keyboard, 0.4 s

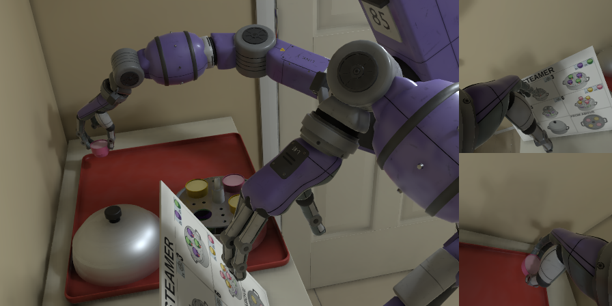R -364 613 1110, -1 100 0, -96 -1 27, 39, tips 15 18 125, 24 72 126, 7 72 125, -10 41 59. L 26 419 485, 0 100 0, 92 0 40, 96, tips 15 12 123, 21 -106 124, 4 -106 125, -13 -107 122. Base. Camera 693, -4 51 86, 100 7 0

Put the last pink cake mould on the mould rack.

R> d56 r26 s65 q8 x15 thumb 0 2 -1 index 0 -1 0 ring 0 1 -2
